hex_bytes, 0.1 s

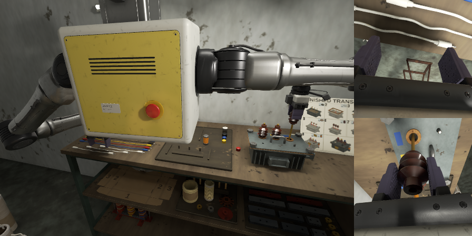R 545 330 782, 1 100 0, -24 0 -97, 42. L -463 513 886, 0 100 0, 98 0 -22, 94. Base. Camera 573, -1 38 92, 100 4 0

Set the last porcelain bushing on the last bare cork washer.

7FF80181A800800800A7C800800800800800800000800800800
